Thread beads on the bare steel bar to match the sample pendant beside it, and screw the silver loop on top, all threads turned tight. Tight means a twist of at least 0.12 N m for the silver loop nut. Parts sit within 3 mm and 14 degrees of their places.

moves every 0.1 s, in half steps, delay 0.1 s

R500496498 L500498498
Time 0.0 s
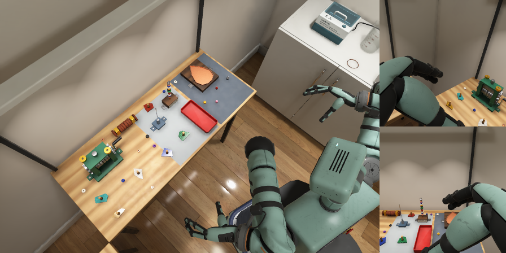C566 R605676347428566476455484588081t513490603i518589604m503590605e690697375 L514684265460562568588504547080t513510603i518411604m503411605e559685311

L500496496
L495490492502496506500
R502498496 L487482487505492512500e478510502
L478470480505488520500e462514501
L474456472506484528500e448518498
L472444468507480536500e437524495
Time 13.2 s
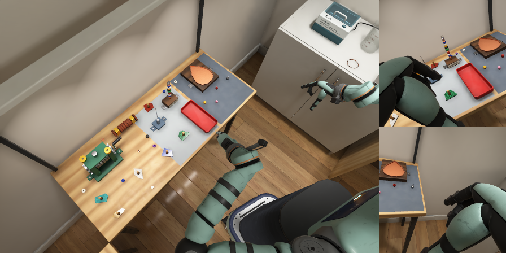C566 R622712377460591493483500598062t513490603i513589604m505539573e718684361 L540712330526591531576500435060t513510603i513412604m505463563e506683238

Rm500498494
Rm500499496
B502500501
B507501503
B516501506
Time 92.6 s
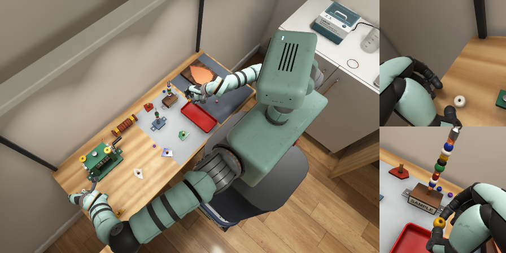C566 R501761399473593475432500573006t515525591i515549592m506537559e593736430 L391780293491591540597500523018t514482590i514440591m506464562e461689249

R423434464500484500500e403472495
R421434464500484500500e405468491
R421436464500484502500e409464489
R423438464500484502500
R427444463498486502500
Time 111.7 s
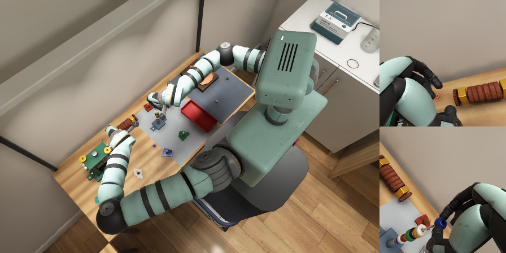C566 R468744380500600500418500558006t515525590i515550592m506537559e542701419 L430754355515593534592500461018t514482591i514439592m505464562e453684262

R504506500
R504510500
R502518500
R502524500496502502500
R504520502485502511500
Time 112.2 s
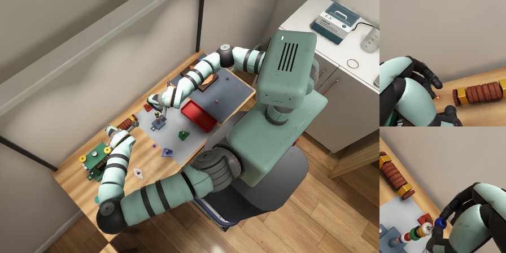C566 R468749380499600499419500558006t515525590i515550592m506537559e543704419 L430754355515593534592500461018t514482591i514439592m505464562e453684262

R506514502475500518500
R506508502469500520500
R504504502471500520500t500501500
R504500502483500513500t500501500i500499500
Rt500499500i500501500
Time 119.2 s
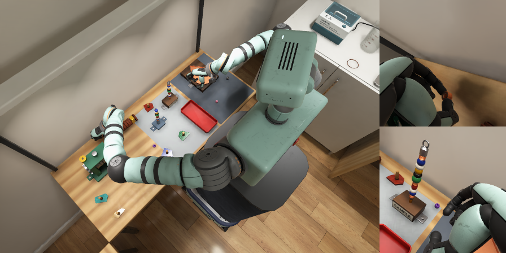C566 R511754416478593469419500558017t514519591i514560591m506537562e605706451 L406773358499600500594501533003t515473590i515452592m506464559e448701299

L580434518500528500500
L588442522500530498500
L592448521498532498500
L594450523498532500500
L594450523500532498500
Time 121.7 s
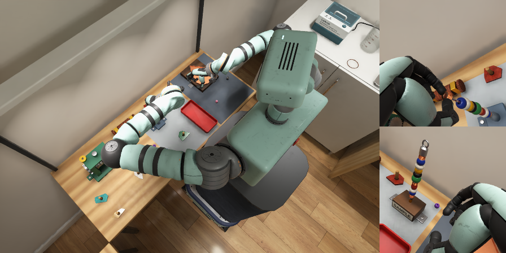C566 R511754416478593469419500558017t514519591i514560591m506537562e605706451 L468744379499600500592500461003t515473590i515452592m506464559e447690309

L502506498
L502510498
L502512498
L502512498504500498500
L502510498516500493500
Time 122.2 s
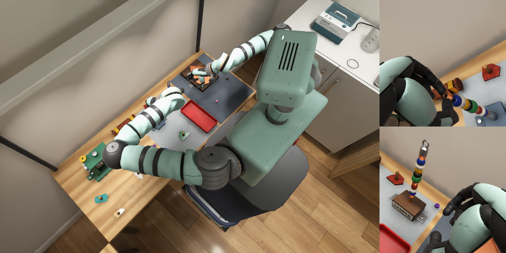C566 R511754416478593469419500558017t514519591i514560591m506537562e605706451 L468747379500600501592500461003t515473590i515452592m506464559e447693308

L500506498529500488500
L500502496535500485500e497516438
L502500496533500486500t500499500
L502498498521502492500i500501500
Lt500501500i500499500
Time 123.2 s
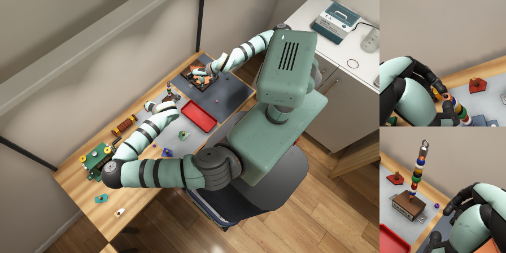C566 R511754416478593469419500558017t514519591i514560591m506537562e605706451 L468749380511596527592500461009t514477590i515447592m506464559e447697294

Lt500502500
Lm500500502
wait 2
Rt500500501i500501502m499500501
Rt501495507i500507509m499500510
Rt500485512i501517513m499511528
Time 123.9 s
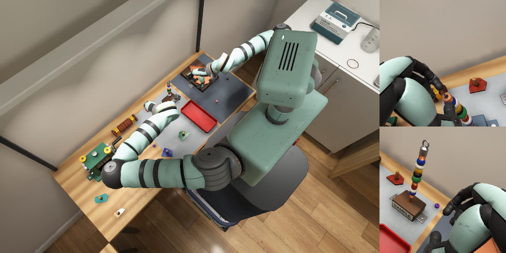C566 R511754416478593469419500558019t514518593i514563595m505536565e605706451 L468748380511596527592500461014t514479590i514442592m506464562e447697295

Rt502477512i503524510m499535539
Rt499476506i505520504m501546532
Ri503508500m501541514
Rt498493498i504503499m501523502
Rm500511499
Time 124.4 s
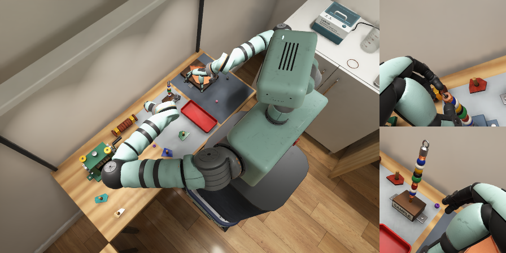C566 R511754416478593469419500558081t514491604i518585606m505585606e605706451 L468748380511596527592500461014t514479590i514442592m506464562e447697295

Ri502504499
Rm500502500
hold
hold
hold
hold
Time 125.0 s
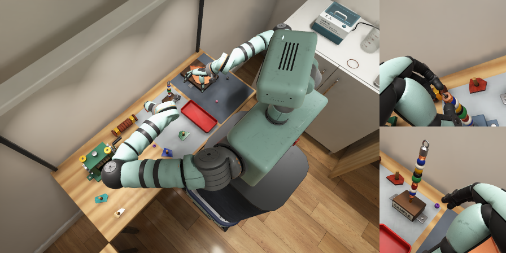C566 R511754416478593469419500558081t513490603i520589604m505590605e605706451 L468748380511596527592500461014t514479590i514442592m506464562e447697295

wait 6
R508500503502494502500 L497482486
R517502511504486502500 L488468473
R529504518508476501500 L471462456502500498500
R538506525510468501500 L455462439
R540508527510466501500 L447466430502500498500
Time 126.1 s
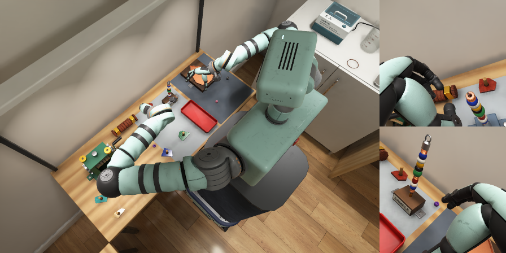C566 R517755420482594471410497543081t513490603i520589604m505590605e612700452 L462741371512595528592500461014t514479590i514442592m506464562e447688282

R540508527510464501500 L440472426504500498500
R540508527510464499500 L438474426
R540508529510464499500 L438472426504500500500
R540510529510464501500 L438472426504500498500
R540508527510464501500 L441474428504498498500
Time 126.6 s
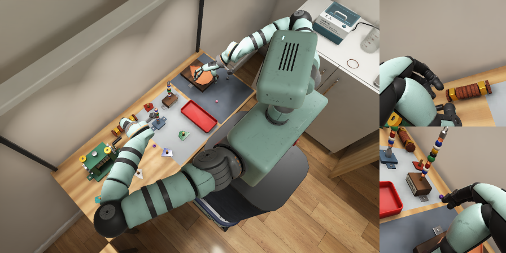C566 R528759428491596475401493510081t513490603i520589604m505590605e619687454 L445734350514594531592500460014t514479590i514442592m506464562e457670256

R542508527510464501500 L441474428504498498500
R540508531512464501500 L443474432504500498500
R540508531512464501500 L456478447
R540508527510462501500 L471484462502500500500
R542508527510462501500 L487492481502500500500
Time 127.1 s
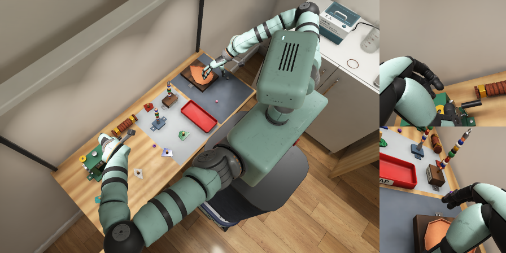C566 R539762437496599483403492476081t513490603i520589604m505590605e623681453 L431729334515593534592500461014t514479590i514442592m506464562e468657246

R542510527510464501500 L496496494
R542510527510464501500
R542508527510464501500
R540508527510464501500e506502498
R540510527512464499500
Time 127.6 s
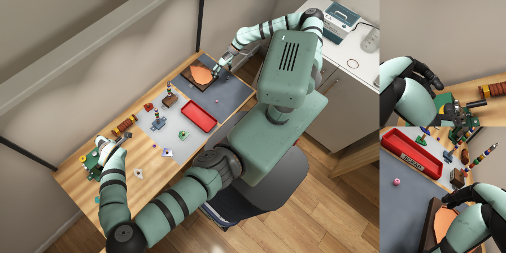C566 R550765445499600492418495444081t513490603i520589604m505590605e629685451 L430729334515593535592500461014t514479590i514442592m506464562e468656246

R540510527512464499500
R538514523510468501500t500509502i500497501m500497500
R527528516506478502500t500514502i500492501m500492500
R515536507504490500500t500517501i500488501m500488500
R506522502t500513500i500489500m500488500
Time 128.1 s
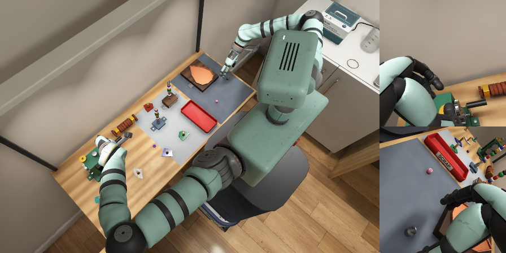C566 R558772451499600499434499425067t513502605i520580606m505582605e629688451 L430729334515593534592500461014t514479590i514442592m506464562e468656246

R502506500t500511500i500490500m500488500
R500498500500500500500t500512500i500490500m500488500
Rt500506500i500489500m500488500
R502496498t500505500i500489500m500488500
Rt500503500i500495500m500495500
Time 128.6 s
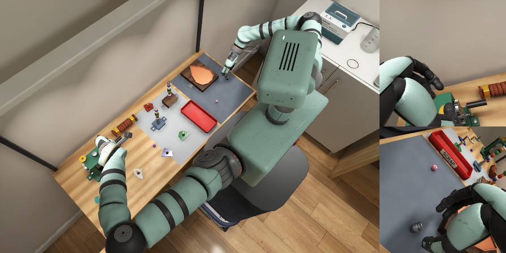C566 R558773451500600499434499425036t513516605i520564606m505563605e628689451 L430729334515593534592500461014t514479590i514442592m506464562e468656246

Ri500495500m500495500
Rt500503500
Ri500497499
R502500498
R506510494i500499500
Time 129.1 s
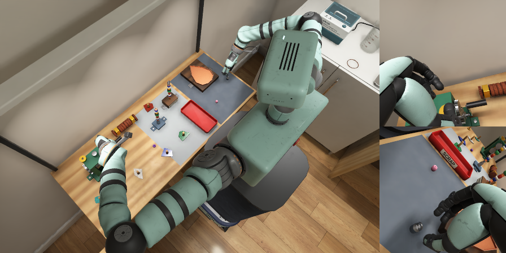C566 R558773451500600499434499425027t513519605i520558605m505559605e629689451 L430729334515593534592500461014t514479590i514442592m506464562e468656246

R509520489
R509526491502500498500
R508528493
R504526496
R502524498
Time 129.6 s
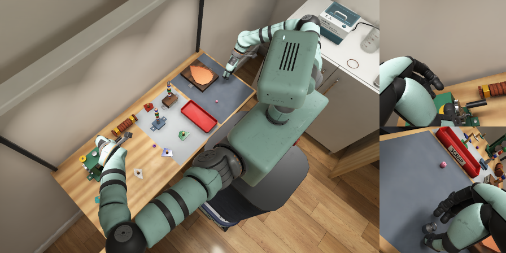C566 R560780449501600500434500425026t513519605i520558605m505559605e628693451 L430729334515593534592500461014t514479590i514442592m506464562e468656246

R502518498
R500512498
hold
hold
Rt500502500i500498500m500499500
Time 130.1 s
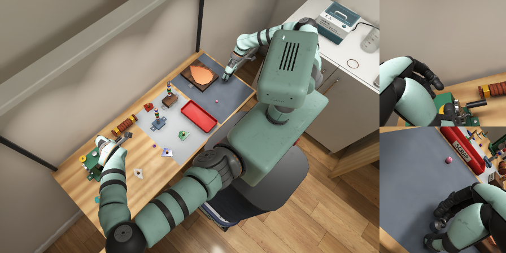C566 R560784449501600500434501425026t513519605i520558605m505559605e627696450 L430729334515593534592500461014t514479590i514442592m506464562e468656246

Rt500506500i500494500m500495500
hold
Rt500505500i500494500m500495500
Rt500505500i500494500m500495500
Rt500505500i500494500m500495500
Rt500505500i500494500m500495500
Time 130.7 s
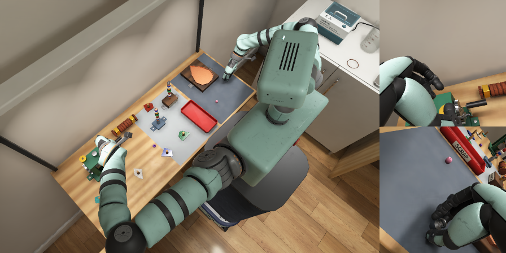C566 R559784449501600500434501425011t513527605i520550606m505551606e627696450 L430729334515593534592500461014t514479590i514442592m506464562e468656246

Ri500493500m500494500
Rt500503499i499498499m500499499
Rt500508497i499497498m500498498
Rt501513495i498496497m500496497
hold
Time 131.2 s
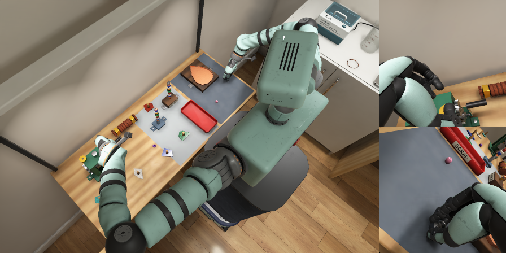C566 R560784449501600500434501425006t512529605i520547606m505549605e627696450 L430729334515593534592500461014t514479590i514442592m506464562e468656246

Rt502510497
Ri499494498
Rm500494497
hold
R500484498
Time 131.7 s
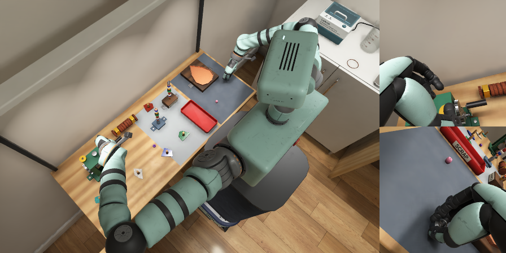C566 R560784449501600500434501425005t513530604i520547605m505549605e627696450 L430729334515593534592500461014t514479590i514442592m506464562e468656246

R498464496e504476504
R479452482500496502500e493470509
R451448464500492502500
R434452451500490500500
R426460445500488500500
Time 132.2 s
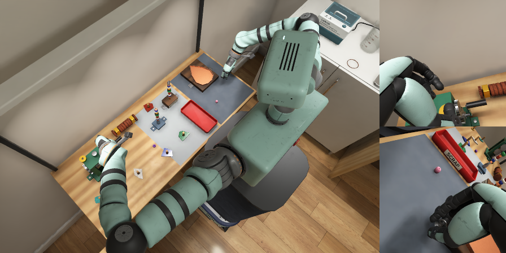C566 R552773444500600501437500423005t513530604i520546605m505549605e623690453 L430729334515593534592500461014t514479590i514442592m506464562e468657246

R424464444498486500500
R424464444498486500500
R426462443500488500500e426494509
R426462443500488502500e424492506
R424462444500488502500
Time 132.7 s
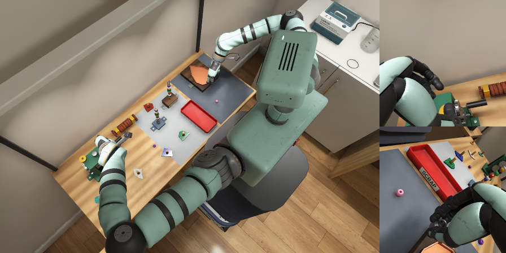C566 R531764429500600500447501415005t513530604i520546605m505549605e604689455 L430729334515593534592500461014t514479590i514442592m506464562e468656246

R424464444500488500500
R426464443498488500500
R426462443498488502500
R426462443500488502500e414490482 L504496500
R426464443500488502500e410490475
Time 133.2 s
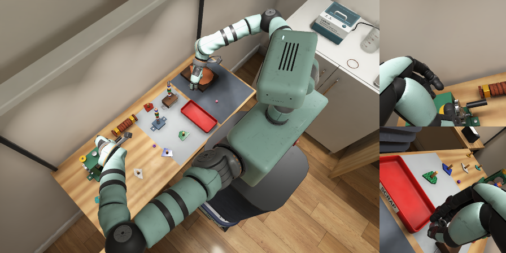C566 R509754413500600500457500410005t513530604i520546605m505549605e581688452 L430729334515593534592499461014t514479590i514442592m506464562e468656246

R426464445500488502500e413490468
R426462445500488502500
R428462445500488500500
R426462445500488502500
R426462445500488502500
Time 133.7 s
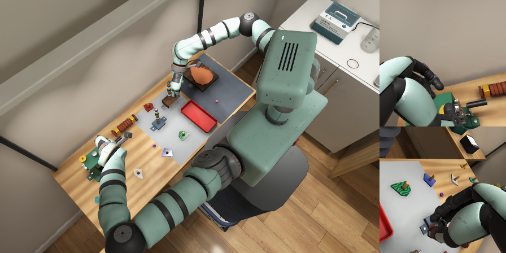C566 R488745397501600500468500405005t513530604i520546605m505549605e558685441 L430729334515593534592500461014t514479590i514442592m506464562e468656246

R426464445500488502500
R428464445500488502500
R430464445500488502500
R457482455500492502500
R492506471500496502500
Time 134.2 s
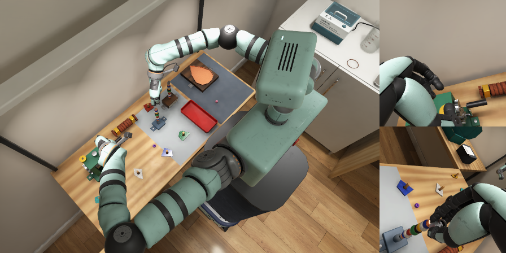C566 R467736382501600500480500402005t513530604i520546605m505549605e539684421 L430729334515593534592499461014t514479590i514442592m506464562e468656246

R509510487
R510504497
R506500502500500502500
hold
hold
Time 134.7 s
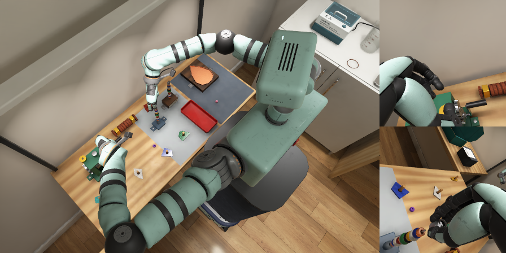C566 R468738379500600500481500402005t513530604i520546605m505549605e539685421 L430729334515593534592500461014t514479590i514442592m506464562e468656246

R506498502t503510497m500495498
R511502507
R513504507
R508504505
R504502502
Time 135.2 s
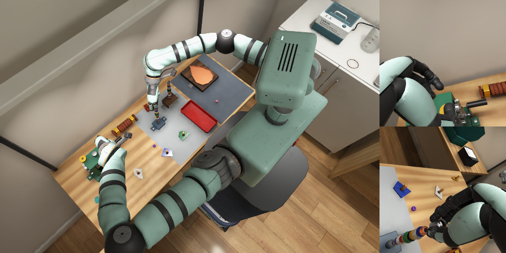C566 R469739380500600500481500402006t514530604i521547605m506549605e540686423 L430729334515593534592500461014t514479590i514442592m506464562e468656246

R502500498
R502500498
R502502498
R502502498
R502500498
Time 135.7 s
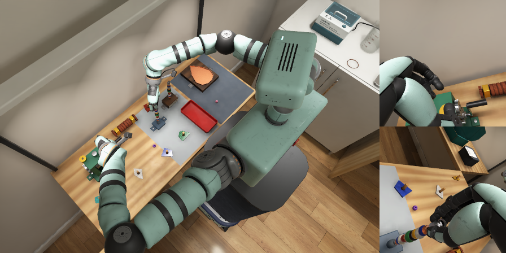C566 R469741380500600500481500402006t514530604i521547605m506549605e540687422 L430729333515593535592499461014t514479590i514442592m506464562e468656246

R502500500
R504502500
R504504500t501511497
R504504500
R504502500
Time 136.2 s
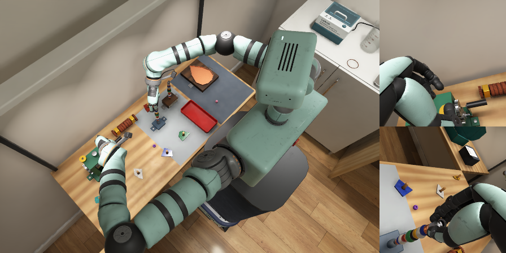C566 R468742380500600500481500402006t514530605i521547605m506549605e540688421 L430729334515593535592500461014t514479590i514442592m506464562e468656246

hold
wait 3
R504496500
R506496502
hold
hold
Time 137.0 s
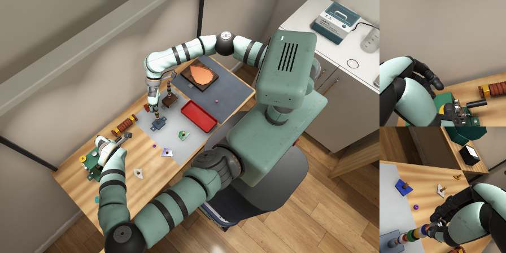C566 R469743380500600500481500402005t514530605i521547605m506549605e540688422 L430729334515593535592499461014t514479590i514442592m506464562e468656246

Rt501511496m499495498
Rt501514495i498492497m499493497e500514496
Re500524494
R504496500500504500500e502522496
R504496500500536500500t502513495e520510525
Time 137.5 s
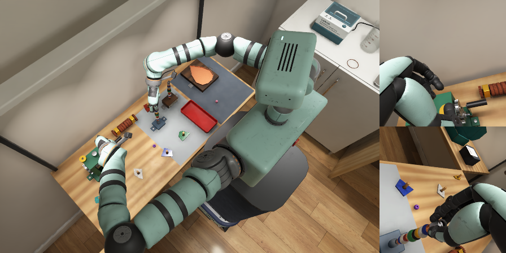C566 R469743380500600500481500402005t513531604i521546605m505549605e541692422 L430729334515593535592500461014t514479590i514442592m506464562e468656246

R504496500502574500500
R504496500500590500500
R504496500500594500500
R504496500500594500500
R504496500498594502500
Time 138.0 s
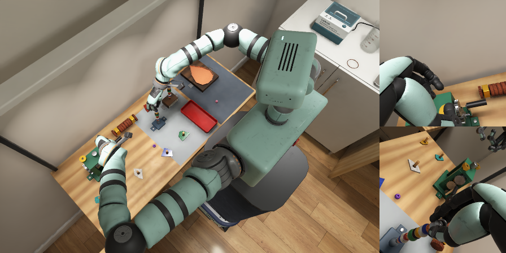C566 R469743380501600501420501440004t513531604i521547605m505549605e547680432 L430729334515593535592500461014t514479590i514442592m506464562e468656246

R504496500500594502500
R502496500500594500500
R502496502500594500500
R502496502500596502500
R502496502502596502500
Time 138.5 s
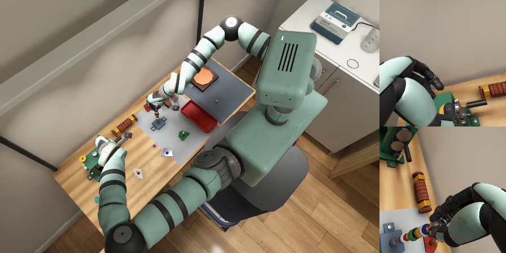C566 R469743380501600500403501524004t513531604i521547606m505549605e540673423 L430729334515593534592500461014t514479590i514442592m506464562e468656246

R502496502502596500500
R502496502500594500500
R502496504500590500500t502511496i498493497m500496498
R504494504502558500500t501504499i499498499m500498499
R504494502502522502500t500501500i500501500m500501500
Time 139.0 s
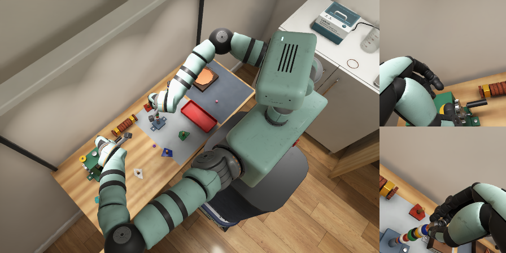C566 R468743379501600500455501589005t513530604i521546605m505548605e531670404 L430729333515593535592500461014t514479590i514442592m506464562e468657246

Rt500499500i500502500m500502500
R504496502500500500500t500499500i500502500m500502500
Rt500499499i500503500m500503500
Rt500496499i500506500m500505500
Rt499494499i500508500m500506500
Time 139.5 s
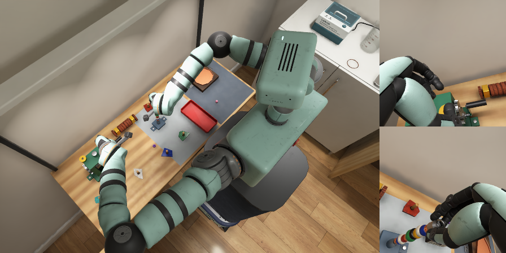C566 R469742380500600500459500591011t513527605i521550605m505551605e531670404 L430729334515593534592500461014t514479590i514442592m506464562e468656246

Ri499505500
Rt500498500
Re502512506
Re505542518
Re508574523
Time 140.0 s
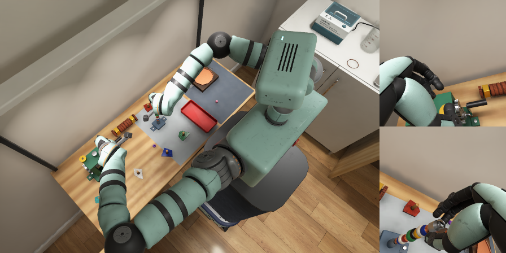C566 R469742380500600500459500591022t513522604i520556605m505556605e531674405 L430729334515593535592500461014t514479590i514442592m506464562e468656246

Re511590519
Re515596509
Re516596497
Re517594485
Re517576481
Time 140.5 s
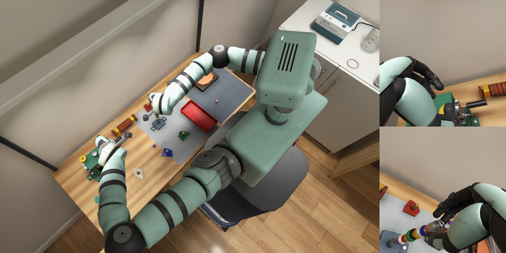C566 R468742380501600500459500591022t513522604i520556605m505556605e535699407 L430729334515593534592499461014t514479590i514442592m506464562e468656246

R504498500
hold
hold
R504498498500460500500e513490535
R504500498498420500500
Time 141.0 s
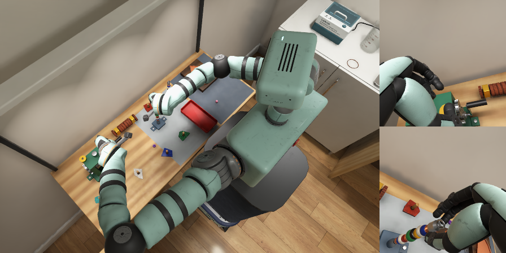C566 R468743380501600500455500589022t513522604i520556605m505556605e537702409 L430729333515593535592500461014t514479590i514442592m506464562e468656246

R506498502498406500500
R506496502500404500500
R506496500500404502500e541496561
R504496500498404502500
R502496500498404500500
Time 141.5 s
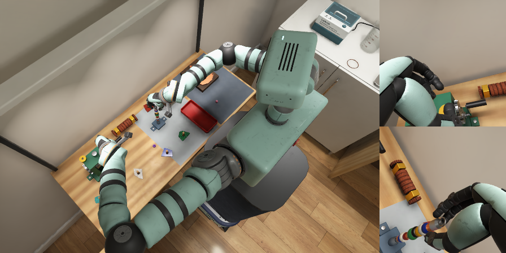C566 R469743380501600501402500522022t513522604i520556605m505556605e548703426 L430729334515593535592500461014t514479590i514442592m506464562e468656246

R502496502498404500500
R504496502498404500500
R504496502498404500500
R502496504498404500500
R500496502498404502500t500502500i500497500m500498500e471510464
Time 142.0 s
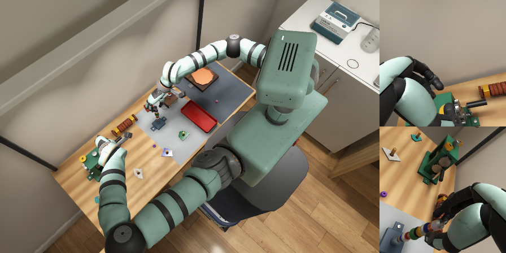C566 R469743380501600501423501436022t513522604i520556605m505556605e550702429 L430729334515593534592500461014t514479590i514442592m506464562e468656246

R502496500498404502500t500504500i500495500m500496500
R502496500500412500500i500495500m500496500
R502496500500446500500t500503500i500494500m500496500
R504496498500490502500t500503500i500494500m500501500
R506496500502538502500i500494500
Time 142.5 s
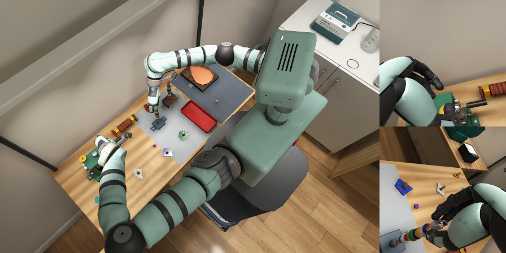C566 R469743380500600500481500402012t513526604i520550606m505552605e542701419 L430729333515593535592499461014t514479590i514442592m506464562e468656246

R506496502502576500500t499503500i500494499
R504496502500592500500t499503500i500499499
R504498500498594500500t500503500i499500499
R502498500498594502500t500503500e520492525
R500496498500594502500t500503500
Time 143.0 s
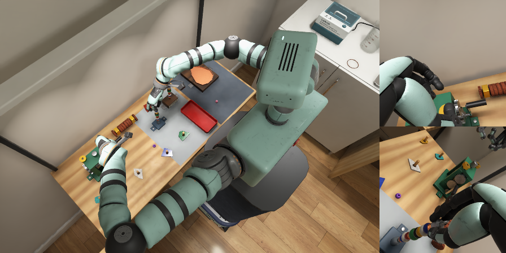C566 R470743380501600501420501440008t513530604i521547605m505555605e551700431 L430729334515593535592500461014t514479590i514442592m506464562e468656246

R500496500500594502500t500503500
R500496500500596502500t500499500
R500496502498596500500t500505498i499496499m500497499
R500498502498596500500t501510496i498494498m500495498
R500496502500596502500t501514495i498492497m500493498
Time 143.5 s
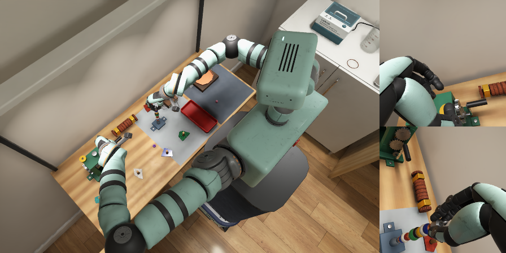C566 R469743379501600499403501526007t513531604i520548606m505553605e545699424 L430729333515593535592500461014t514479590i514442592m506464562e468657246

R502496504502596502500m500495498
R502496506502594500500
R502496504500588500500t501510496i499495498m500497498e457476431
R504496504500556500500t500504499i500499500m500499500
R506496506500522500500t500499500i500501500m500501500
